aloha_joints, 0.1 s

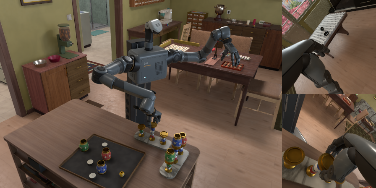R joints 70 79 -77 110 129 -66 -82, 467 -204 146, 0 0 -100, -41 91 0, 47, tips 16 13 124, 26 76 125, 6 76 125, -13 40 59. L joints 1 76 47 120 85 -104 20, 423 462 449, 0 0 -100, -100 0 0, 96, tips 17 13 122, 29 -106 123, 6 -107 125, -18 -107 121. Torso joints 678. Camera 1441 -857 1020, -76 43 -49, 49 87 2
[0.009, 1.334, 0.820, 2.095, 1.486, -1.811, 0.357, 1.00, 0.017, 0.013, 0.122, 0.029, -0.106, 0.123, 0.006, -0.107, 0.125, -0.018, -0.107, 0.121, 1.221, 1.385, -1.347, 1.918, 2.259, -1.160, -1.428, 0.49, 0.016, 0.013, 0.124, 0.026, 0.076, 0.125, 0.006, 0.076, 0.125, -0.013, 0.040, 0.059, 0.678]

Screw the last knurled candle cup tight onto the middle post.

[0.009, 1.333, 0.821, 2.096, 1.486, -1.812, 0.358, 1.00, 0.017, 0.013, 0.122, 0.029, -0.106, 0.123, 0.006, -0.107, 0.125, -0.018, -0.107, 0.121, 1.222, 1.388, -1.346, 1.921, 2.259, -1.159, -1.425, 0.33, 0.019, 0.034, 0.120, 0.025, 0.066, 0.123, 0.006, 0.065, 0.121, -0.013, 0.043, 0.056, 0.678]
